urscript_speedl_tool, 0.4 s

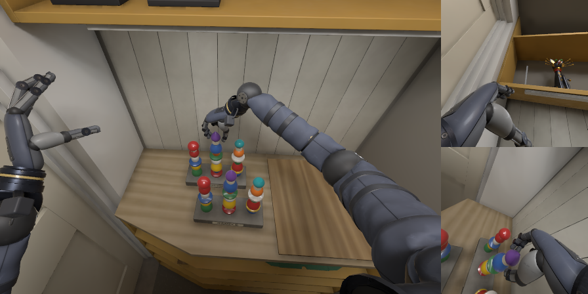R -16 518 531, 1 100 0, -91 1 42, 42, tips 15 18 125, 24 75 125, 6 75 126, -10 40 64, -22 39 59. L -293 234 327, 49 3 87, 48 82 -30, 96, tips 15 12 123, 21 -106 124, 4 -106 125, -13 -107 122, -28 -104 102. Camera 788, 0 73 68, 100 0 0

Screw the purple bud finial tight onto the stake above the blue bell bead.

speedl(in_tool([-0.001, 0.001, -0.001, -0.01, 0.01, -1.66]), a=5) # right
rq_move(143) # right
set_thumb([0.000, 0.000, 0.000]) # right
set_index([0.000, 0.000, 0.000]) # right
set_middle([0.000, 0.000, 0.000]) # right
set_ring([0.000, 0.000, 0.003]) # right
set_little([0.003, -0.002, 0.002]) # right
speedl(in_tool([0.000, 0.000, 0.000, 0.00, 0.00, 0.00]), a=5) # left
rq_move(0) # left
set_thumb([0.000, 0.000, 0.000]) # left
set_index([0.000, 0.000, 0.000]) # left
set_middle([0.000, 0.000, 0.000]) # left
set_ring([0.000, 0.000, 0.000]) # left
set_little([0.000, 0.000, 0.000]) # left
